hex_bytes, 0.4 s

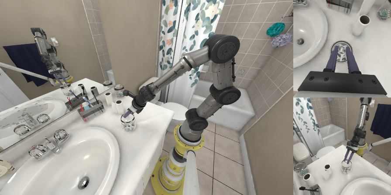R -120 441 417, -52 81 26, 45 0 90, 25. Camera 566, 0 60 80, 100 0 0

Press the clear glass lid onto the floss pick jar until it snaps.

7E0802832800800800FFF
